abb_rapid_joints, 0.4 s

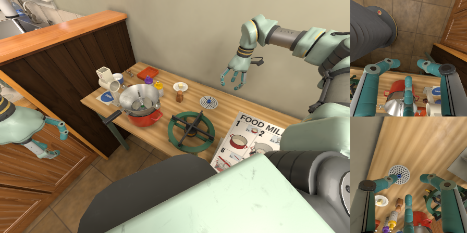R joints 114 70 -117 86 -115 105 37, 470 -509 200, -1 0 -100, -56 83 0, 56, tips 0 -36 147, 31 18 147, -31 18 147. L joints 88 52 -70 124 -131 136 96, 405 247 246, -1 0 -100, 28 96 0, 43, tips 0 30 146, 25 -15 146, -26 -15 147. Torso joints 416. Base. Head -24 52. Camera 105 -26 604, 55 -25 -79, -41 -91 1
T_ROB_R: MoveAbsJ [114.5,70.3,-116.7,86.4,-114.9,105.1,37.1], vmax, fine, tool0;
T_ROB_R: g_MoveTo 56.0;
T_ROB_R: Set_thumb [0.0,-35.8,146.8];
T_ROB_R: Set_index [31.4,18.1,146.8];
T_ROB_R: Set_middle [-31.2,18.0,146.7];
T_ROB_L: MoveAbsJ [88.5,52.1,-69.5,124.0,-130.8,135.5,95.9], vmax, fine, tool0;
T_ROB_L: g_MoveTo 43.3;
T_ROB_L: Set_thumb [0.0,29.8,146.1];
T_ROB_L: Set_index [25.5,-14.8,146.4];
T_ROB_L: Set_middle [-25.7,-14.9,146.7];
Set_torso [416.4];
Set_base [0.0,0.0,0.0];
Set_head [-24.0,51.9];

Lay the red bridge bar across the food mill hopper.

T_ROB_R: MoveAbsJ [114.2,70.0,-116.7,85.9,-114.7,104.9,37.0], vmax, fine, tool0;
T_ROB_R: g_MoveTo 55.8;
T_ROB_R: Set_thumb [0.0,-35.0,146.8];
T_ROB_R: Set_index [30.8,17.5,146.8];
T_ROB_R: Set_middle [-30.9,17.5,146.6];
T_ROB_L: MoveAbsJ [88.4,52.0,-69.7,123.5,-130.9,135.4,95.5], vmax, fine, tool0;
T_ROB_L: g_MoveTo 43.2;
T_ROB_L: Set_thumb [0.0,29.9,146.1];
T_ROB_L: Set_index [25.6,-14.8,146.3];
T_ROB_L: Set_middle [-25.7,-15.1,146.7];
Set_base [-86.9,-50.3,0.1];
